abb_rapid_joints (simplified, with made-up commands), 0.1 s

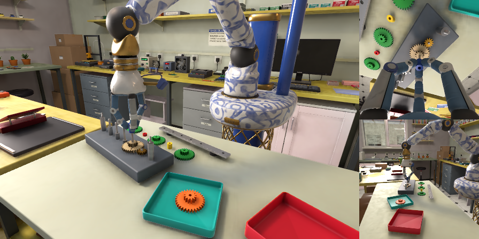R joints 7 41 -8 82 7 58 -15, 585 -115 109, -1 0 -100, 100 -4 -1, 11, tips 0 -13 146, 12 7 147, -12 6 147. Torso joints 567. Camera 945 296 327, -77 -53 -36, -57 82 1
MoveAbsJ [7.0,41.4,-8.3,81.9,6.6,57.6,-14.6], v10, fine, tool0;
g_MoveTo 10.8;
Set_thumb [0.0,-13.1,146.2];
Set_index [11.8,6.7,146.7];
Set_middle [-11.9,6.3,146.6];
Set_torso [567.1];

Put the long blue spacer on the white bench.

MoveAbsJ [6.8,39.4,-8.4,81.1,6.2,60.5,-14.3], v150, fine, tool0;
g_MoveTo 0.0;
Set_thumb [0.0,-7.6,143.5];
Set_index [3.2,1.9,142.0];
Set_middle [-4.3,2.3,141.9];
